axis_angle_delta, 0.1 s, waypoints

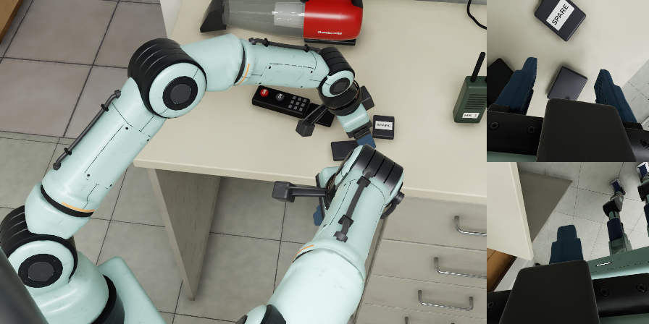R 359 -40 191, 4 33 -94, -46 -83 -31, 0. L 597 122 55, 36 -7 -93, -28 -96 -4, 72. Camera 21 -360 1013, 30 48 -82, 81 -59 -5

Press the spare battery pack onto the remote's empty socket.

right position: 0.0 0.0 0.0
left position: 2.0 0.0 0.3; rotation: 0.04 -0.28 0.96 13.7
